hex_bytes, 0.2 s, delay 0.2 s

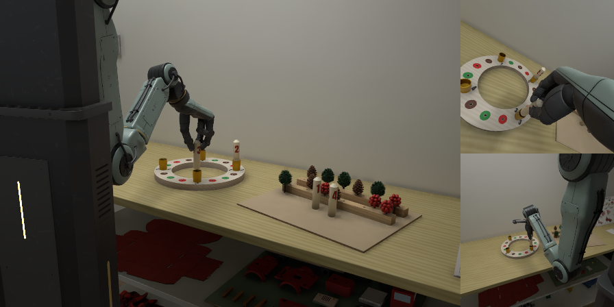R -106 360 1419, 2 100 2, 75 -3 66, 11, tips 20 40 148, 30 68 149, 8 72 150, -13 52 67. Base. Camera 506, 0 26 96, 100 -1 0

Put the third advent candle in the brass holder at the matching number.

8017FC846807800805FFF800800800800800800800800800800800800800800800
